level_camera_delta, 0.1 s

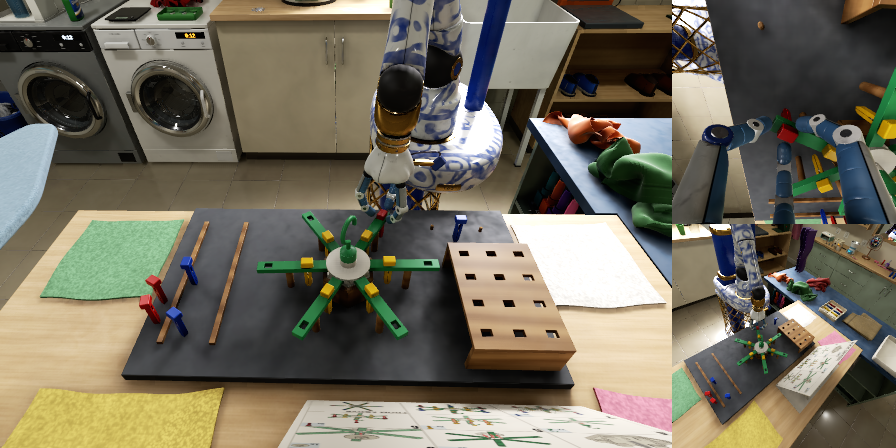R 90 516 585, -4 100 -3, -51 -4 -86, 32, tips 0 -24 147, 21 12 146, -21 12 147. Base. Camera 614, -1 69 73, 100 1 0

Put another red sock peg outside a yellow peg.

R500492500500500500499t500500500i500500500m500500500 B500500500
